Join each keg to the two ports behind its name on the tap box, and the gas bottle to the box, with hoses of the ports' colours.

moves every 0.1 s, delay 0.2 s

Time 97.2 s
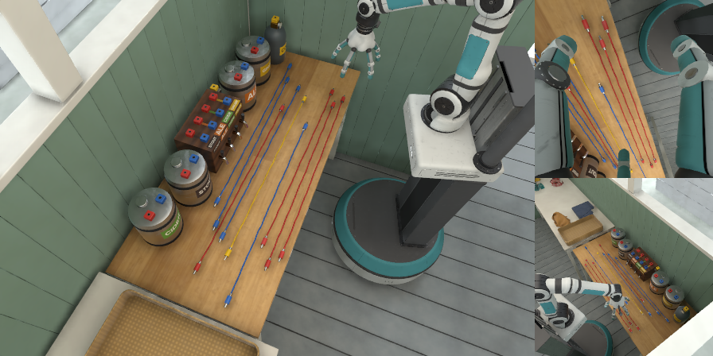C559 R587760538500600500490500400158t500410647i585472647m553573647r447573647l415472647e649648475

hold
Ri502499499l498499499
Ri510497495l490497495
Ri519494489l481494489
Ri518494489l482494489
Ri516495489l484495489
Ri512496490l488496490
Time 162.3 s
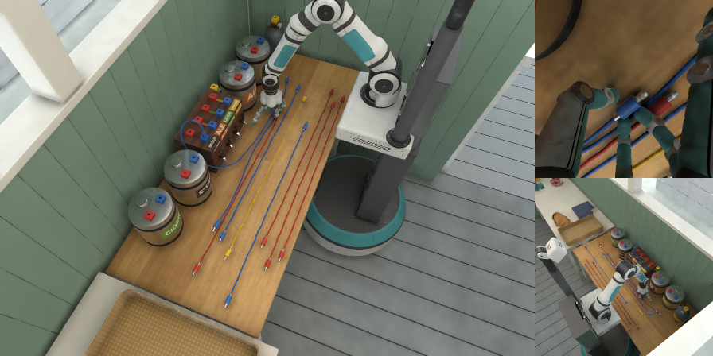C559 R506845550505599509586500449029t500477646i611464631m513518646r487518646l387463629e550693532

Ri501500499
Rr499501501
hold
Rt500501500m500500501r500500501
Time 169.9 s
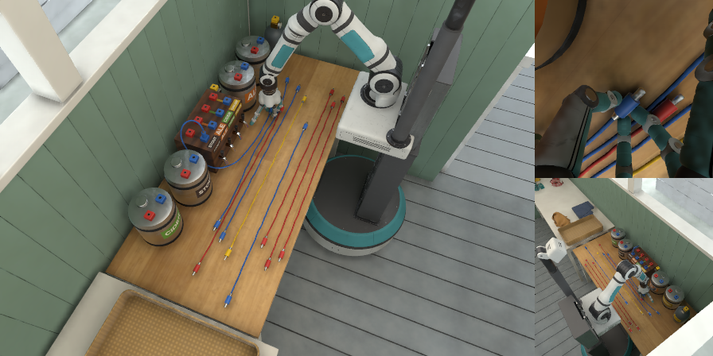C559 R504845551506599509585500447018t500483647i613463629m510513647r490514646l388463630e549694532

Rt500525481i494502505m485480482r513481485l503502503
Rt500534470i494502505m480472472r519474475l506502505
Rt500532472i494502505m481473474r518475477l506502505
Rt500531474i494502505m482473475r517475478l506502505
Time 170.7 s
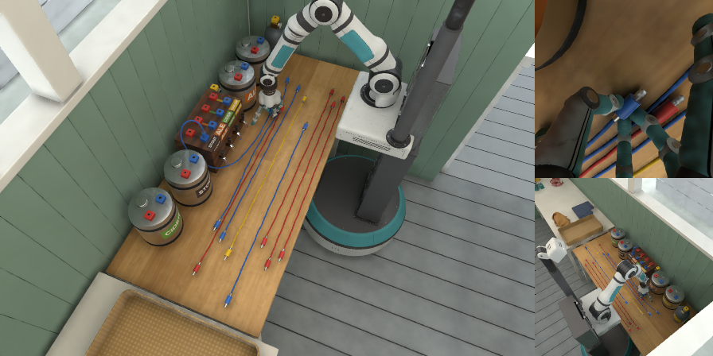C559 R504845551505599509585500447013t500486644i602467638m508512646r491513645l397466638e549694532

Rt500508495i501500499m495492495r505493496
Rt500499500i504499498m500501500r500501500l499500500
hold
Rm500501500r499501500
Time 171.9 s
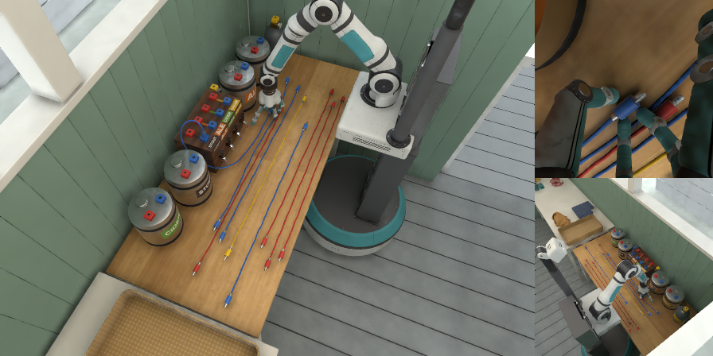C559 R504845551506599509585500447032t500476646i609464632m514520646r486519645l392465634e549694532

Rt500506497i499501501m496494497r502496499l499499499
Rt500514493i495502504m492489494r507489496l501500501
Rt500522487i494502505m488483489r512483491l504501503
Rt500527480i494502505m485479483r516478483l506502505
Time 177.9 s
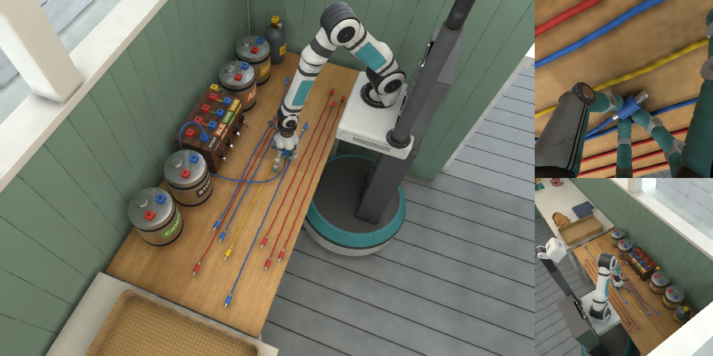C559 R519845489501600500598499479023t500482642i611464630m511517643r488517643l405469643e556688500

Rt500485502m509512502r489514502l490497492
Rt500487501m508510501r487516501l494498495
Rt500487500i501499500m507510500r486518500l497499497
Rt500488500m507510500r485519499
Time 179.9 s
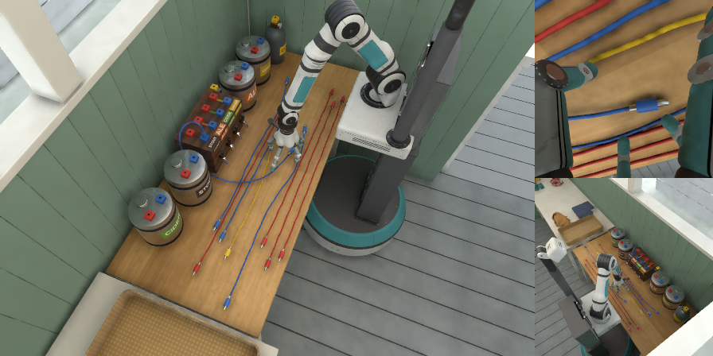C559 R520839489501600500598499479104t500440646i612463630m535549646r465548646l387463629e559685501

R510458503502528495500
R511470503503535494500
R510485503504533495500
R506506502503521497500
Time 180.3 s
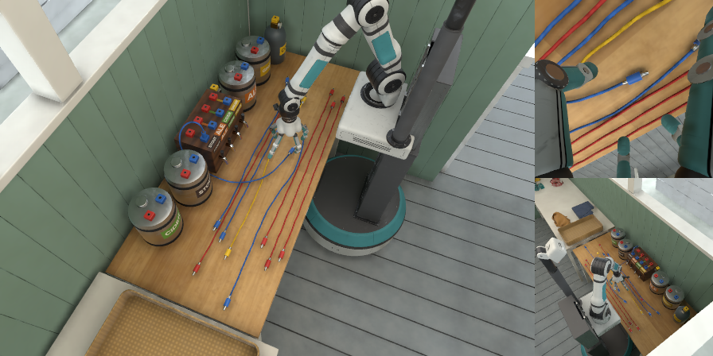C559 R522821490504600501588497453104t500440646i612463630m535549646r465548646l387463629e574675505

R502521501
R501518501
hold
hold
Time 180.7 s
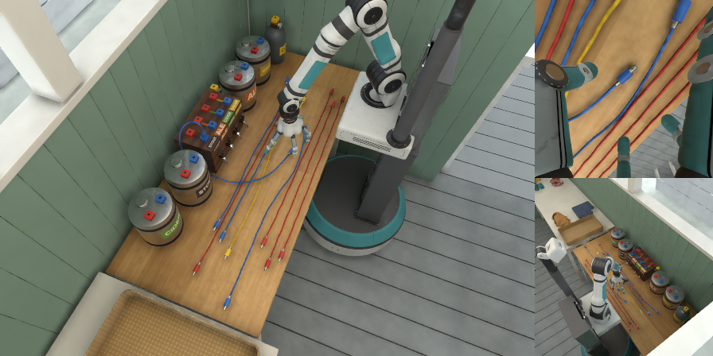C559 R524824491509600503573495432104t500440646i612463630m535549646r465548646l387463629e573676505

hold
Rt500502500i501500499m499498500r501499500
Rt500505500m497495500r503496500
Rt500509500m495493500r505493500
Rt500511500m494491500r507491500
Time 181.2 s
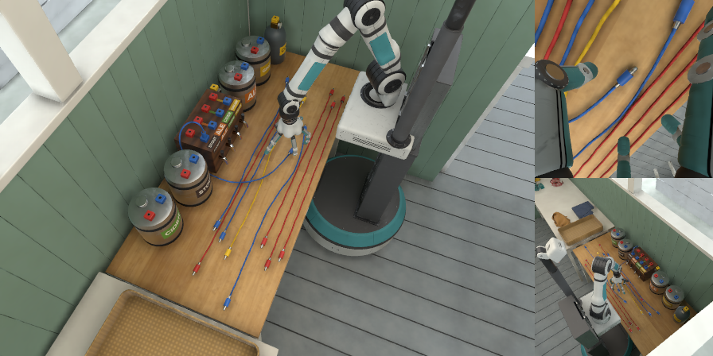C559 R524825491509600503573495432103t500441646i611464631m535548646r465548646l387463629e572676504

Rt500511500m493491500r507490500
Rt500511500m493490500r507490500
Rt500511500m493490500r507490500
Rt500511500m493490500r507490500
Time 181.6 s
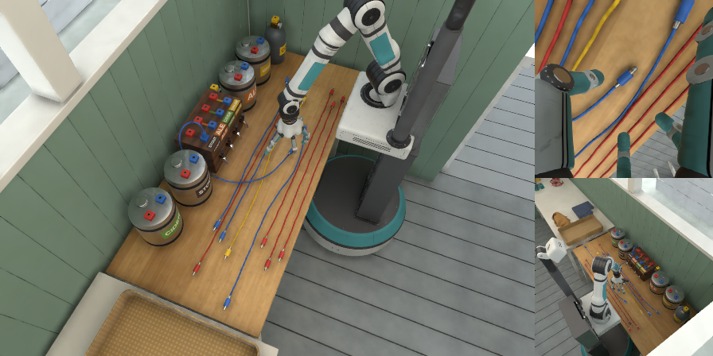C559 R524825491509600503573495432079t500453646i611464631m528539647r472538647l387463629e572676504

Rt500511500m493490500r507490500
Rt500511500m493490500r507490500
Rt500511500m493490500r507490500
Rt500504499m497496499r503497499l501500501
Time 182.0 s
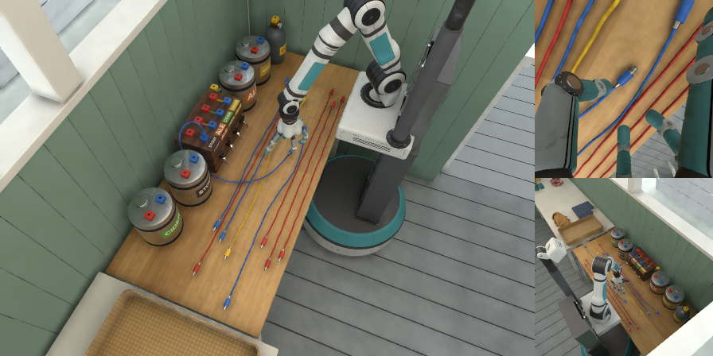C559 R524825491509600503573495432051t500467646i611464631m520527647r480527647l387463629e572676504

Rt500516492i499500500m491487493r509488493l504501503
Rt500501500i502499498m499498500r502498500l501500500
Rt500501502m499499501r501499501l499500499
Rt500495503m501502502r498502502
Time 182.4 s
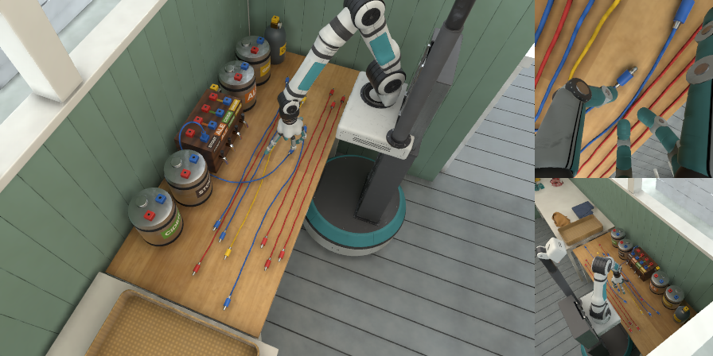C559 R524825491509600503573495432025t500480643i609464633m512517644r487517644l389464631e572676504

Rt500514492i500500499m492489493r508489493l502501502
Rt500500501i502500498m500501501r500500501l499500500
Rt500505498i500500499m497497498r503496498l502500502
Rt500509496i500501500m495493496r505493496l505501504
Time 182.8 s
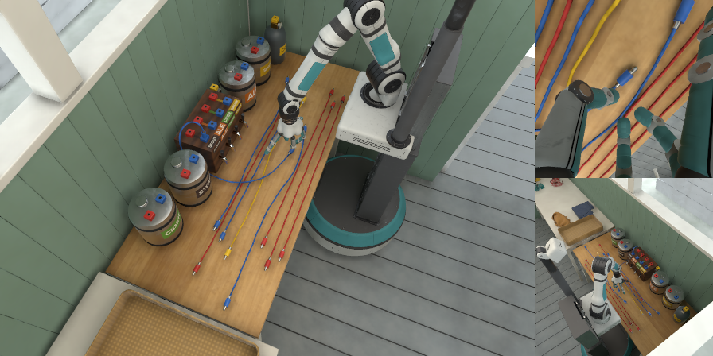C559 R524825491509600503573495432017t500484642i610464632m510513643r490514643l389464630e572676504

Rt500495502i502499498m503504502r497504502l499500499
Rt500492504i505498496
hold
R501502501500499500500i504499496
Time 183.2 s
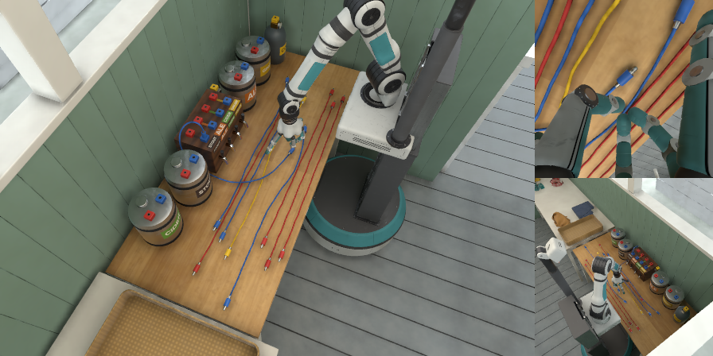C559 R524825491509600503573495432014t500485643i607465634m509512643r491512643l390464632e572676504

R503514502501495501500
R505528503503491502500i501500499
R506535503504490501500
R504535503503493501500
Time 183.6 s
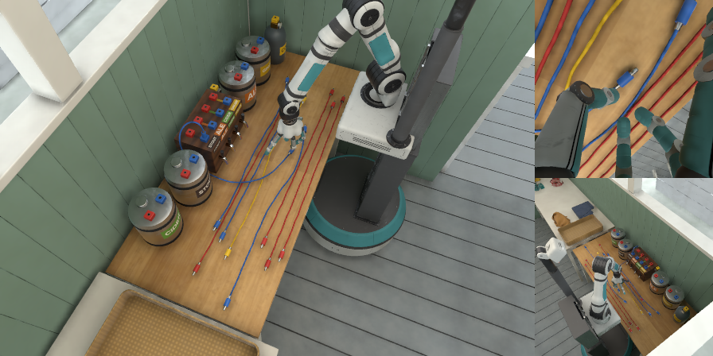C559 R525827491508600503575496434029t500477646i612464630m513518646r487518646l387464629e570677504

R502531502
R502525501500499501500
R502514501
hold
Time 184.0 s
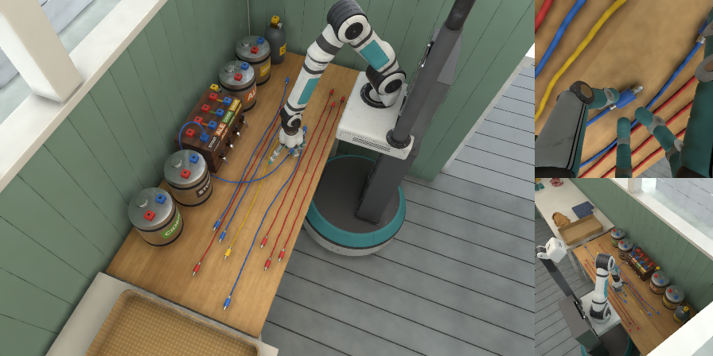C559 R526842492507599508582499442029t500477646i612464629m513518646r487518646l387464629e559685499

R501501501
Rr499502502
Rt500501501m500499501r499501502
Rt500504500m498497500r501498501
Rm497496500r501498501
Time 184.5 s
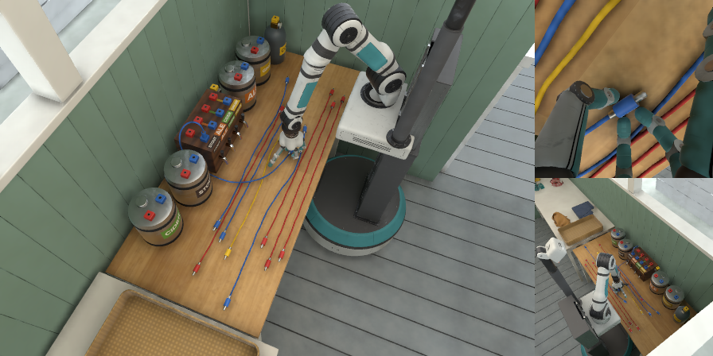C559 R526845492506600508582500443028t500478646i612464629m513518646r488517645l387464629e557687498

Rt500505500m497496500r502497501
Rt500504500m497496500r501497501
Rt500504500m497496500r501497501
Rt500499500m499499500r502497501
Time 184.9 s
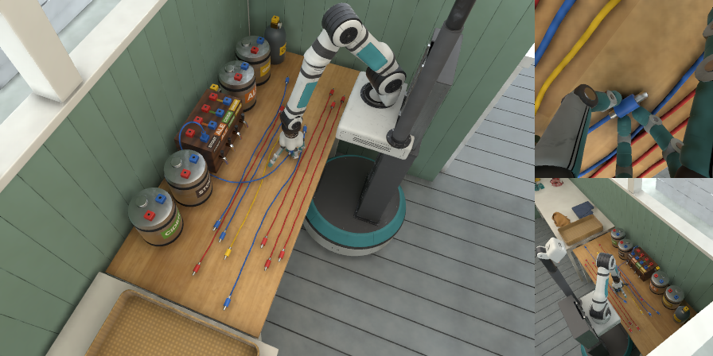C559 R526845492506600508582500443019t500482647i612464629m511515647r490514646l387464629e557687498

R502502501t500507496i500500501m496494496r503496497l501500501
Rt500522486i496501504m488484487r510486489l505501504
Rt500533474i494502505m482476478r516478480l506502505
Rt500535471i493502506m482474476r516475477l506502505
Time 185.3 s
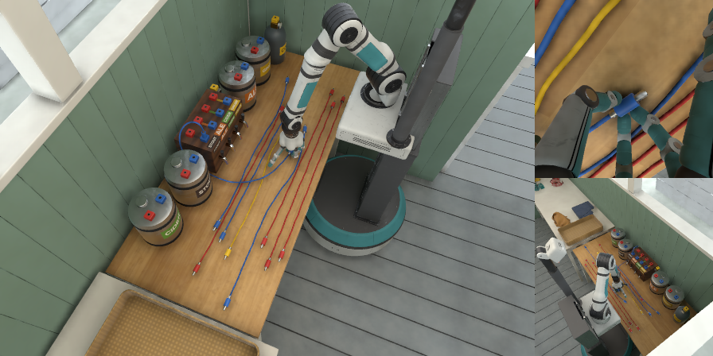C559 R526845492506600508582500443015t500484646i612464630m509512646r492513645l388464630e557687498

Rt500533472i494502505m484474477r515475478l506502505
Rt500532474i494502505l506502505
Ri494502505m485474478l506502504
Ri494502504l506502504
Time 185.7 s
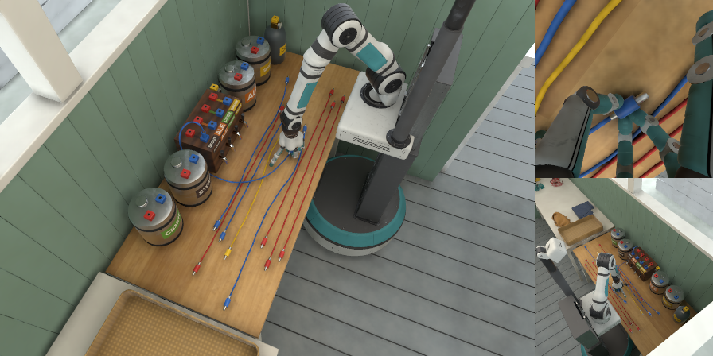C559 R526846492506599508582500443012t500486645i605466636m507512645r493512644l395466635e556688498

Ri507498493l506502504
Ri507498494l503501502
Ri509497492
Ri507498494l501500501
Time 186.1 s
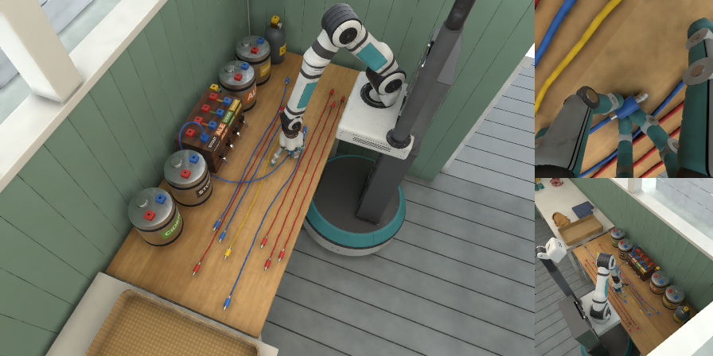C559 R526846492505600508582500443012t500486645i605466635m507512645r493512644l398467638e556688498

hold
hold
Rl501500500
hold
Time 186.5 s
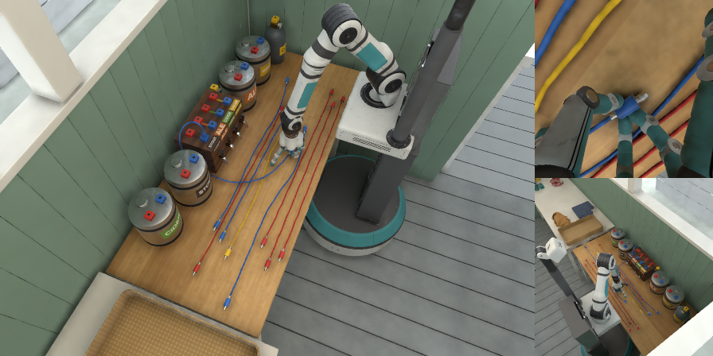C559 R526846492505600508582500443012t500486645i612464630m507512645r493512644l398467638e556688498

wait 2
R502491501
R502479501
R501462501497500499500
R500448501495501499500
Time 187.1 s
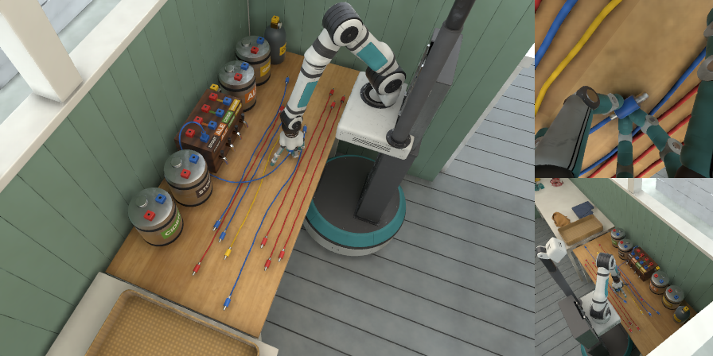C559 R526843492506599508582500443012t500486645i612464630m507512645r493512644l398467637e557687498

R496439498494501504500
R493436495494501509500
R488435492494503515500
R483437491493504520500
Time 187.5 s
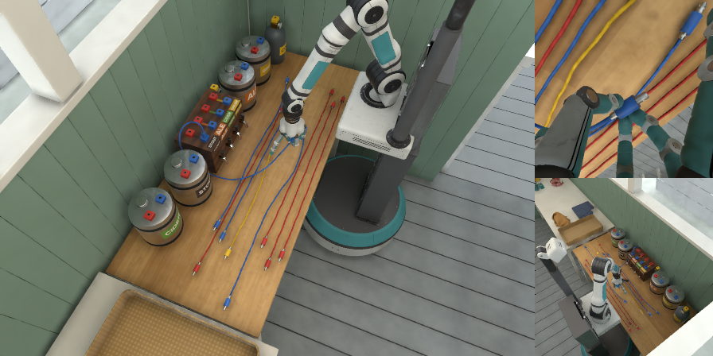C559 R524818491500600500581500442012t500486645i612464630m507512645r493512644l398467638e581672507

R478439490491509522500
R473441490488515522500
R469453493487523517500
R467471499486530509500
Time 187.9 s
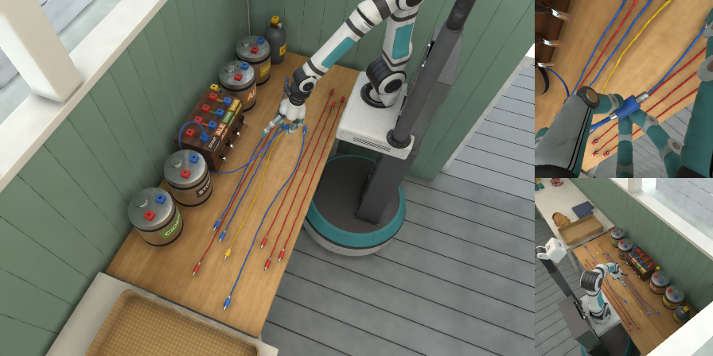C559 R514792486469594490570516430012t500486645i612464630m507512645r493512644l398467638e608667515

R468487502486532502500
R473498504487529497500
R482501504491521497500
hold
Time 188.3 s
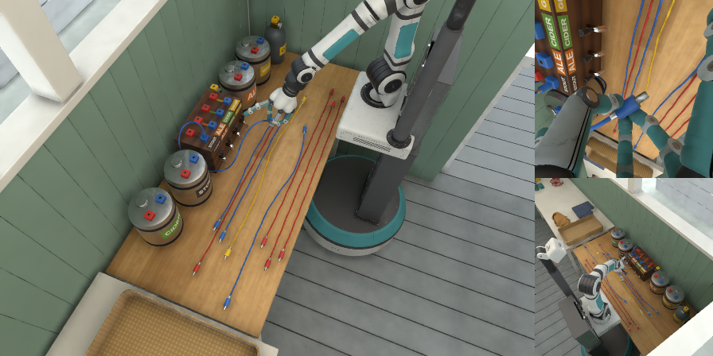C559 R502784486458590489537506407012t500486645i612464630m507512645r493513644l398467638e608667515

R500499501
hold
hold
B500504500
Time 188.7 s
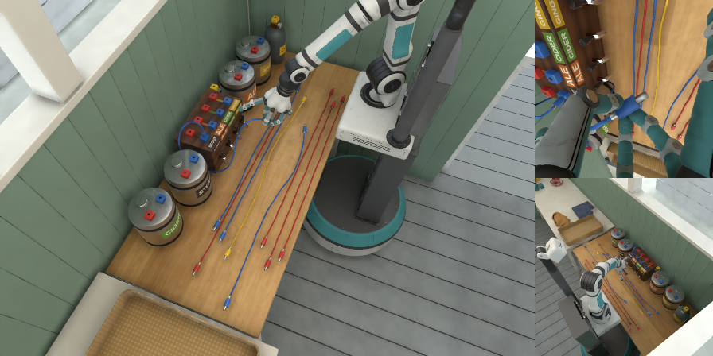C559 R499784487459590489525500403012t500486645i612464630m507512645r493513644l398467638e604667514

B500513500
B499525500
B499537500
B499547500
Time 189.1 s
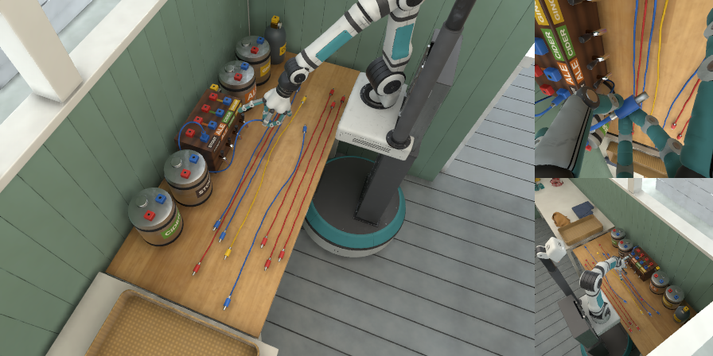C559 R497784483459590489525500403012t500486645i612464630m507512645r493513644l398467638e602667509

B499554500
B499556500
B499555500
B499551500
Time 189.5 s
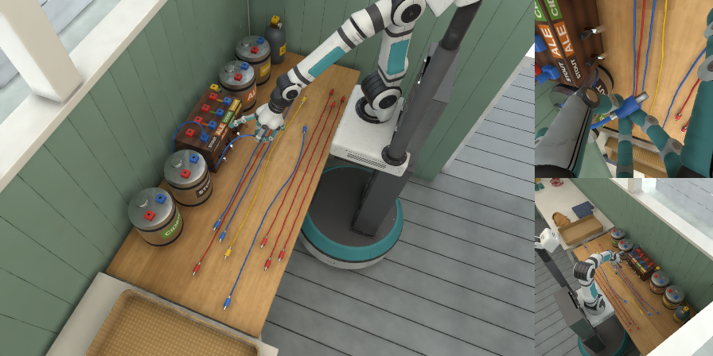C559 R490784465459590489525500403012t500486645i612464630m507512645r493513644l398467638e596667495

B499544500
B499534500
B499522500
B500510500
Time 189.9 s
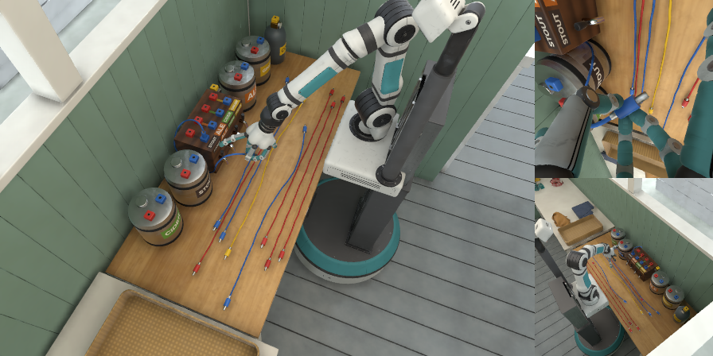C559 R482784445459590490525500403012t500486645i612464630m507512645r493512644l398467638e588667474

hold
hold
hold
hold
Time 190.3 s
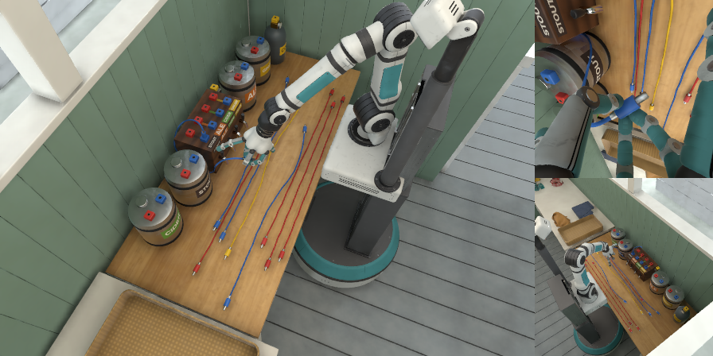C559 R481784442459590489525500403012t500486645i612464630m507512645r493512644l398467638e586667469

hold
hold
hold
R502490500499500503500
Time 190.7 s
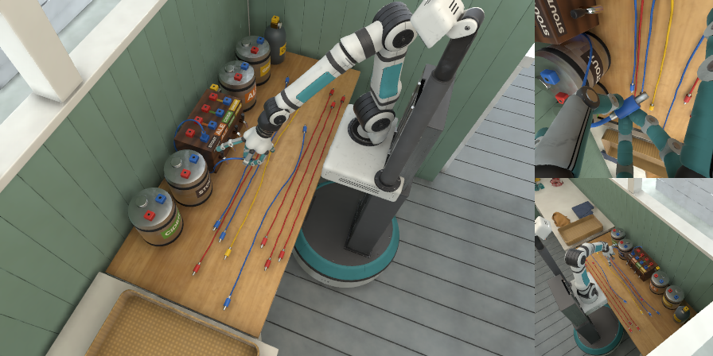C559 R480784442459590489525500403012t500486645i612464630m507512645r493512644l398467638e586667469

R501479499498501506500
R494464501496502511500
R483453504495502516500
R469448509495504521500
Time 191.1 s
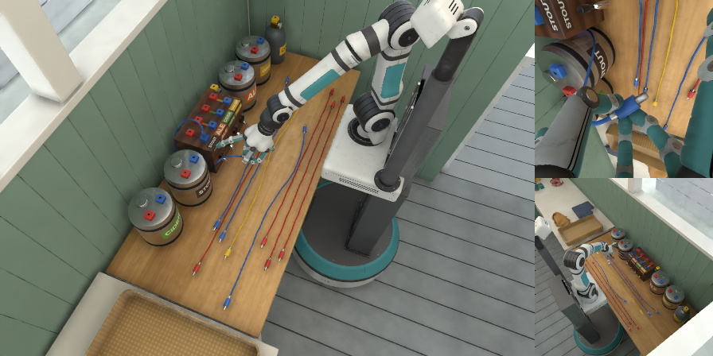C559 R479776442451586488523499403012t500486645i612464630m507512645r493512644l398467638e593667471

R455449514495506524500
R444456517494506528500
R440468518494506530500
R447492516496506526500
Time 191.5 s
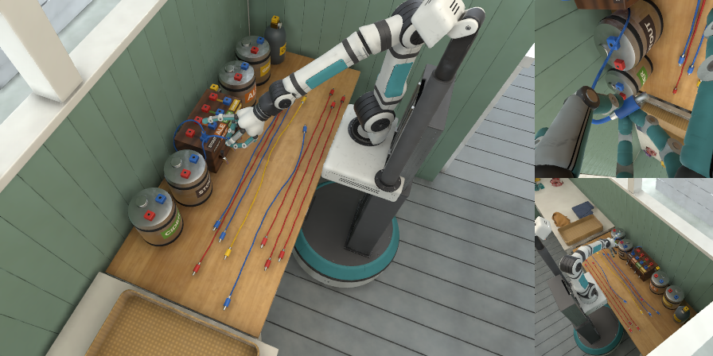C559 R461755446424564486517499401012t500486645i612464630m507512645r493512644l398467638e596667471

R457515513499507519500
R468531508502508511500
R477537504503509504500
R482540501503508501500
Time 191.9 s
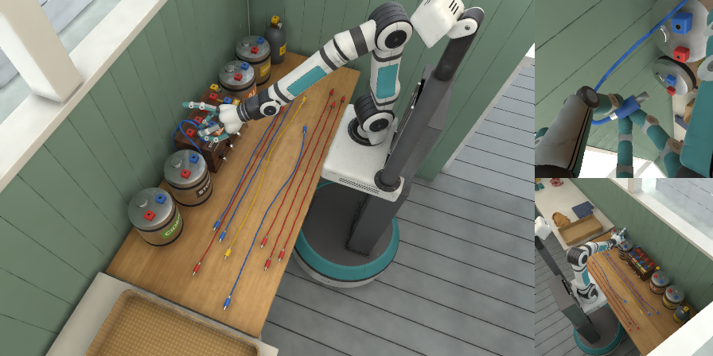C559 R441757451409540493508500400012t500486645i612464630m507512645r493512644l399467638e577668468

R483540500503506501500
R486533501
R490523501
R496511501
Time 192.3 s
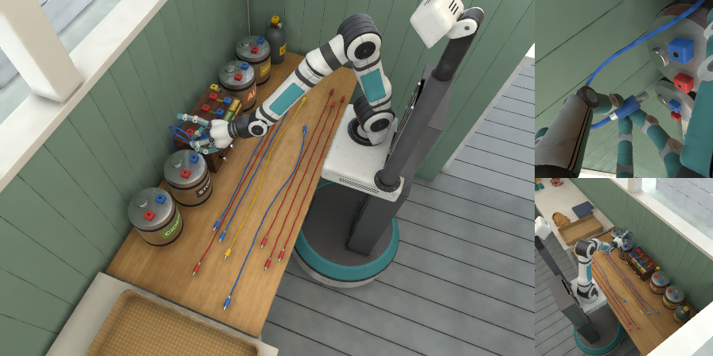C559 R433773452408539503499504400012t500486645i612464630m507512645r493512644l399467638e558674464

hold
hold
hold
hold
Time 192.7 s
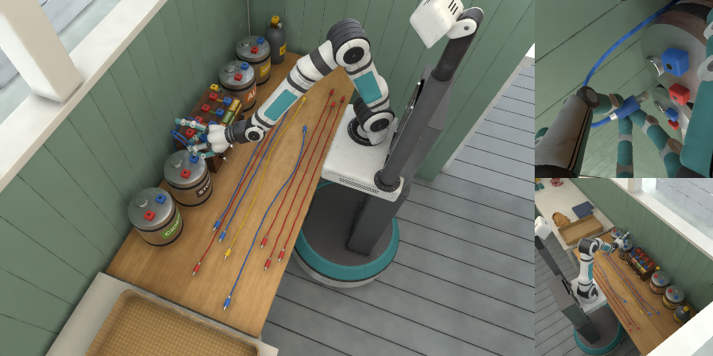C559 R431776452408539503499504400012t500486645i612464630m507512645r493512644l399467638e555675463

R501499501500501500500
hold
R500504500501503504500
R499514499502509511500
R498523499503514517500
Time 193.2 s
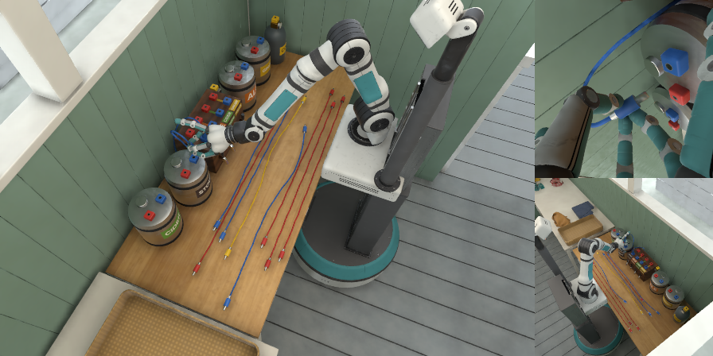C559 R431777452408539503498504400012t500486645i612464630m507512645r493512644l399467638e555675463

R498527499503516520500
R499523500503513517500
R501516500
R502508501
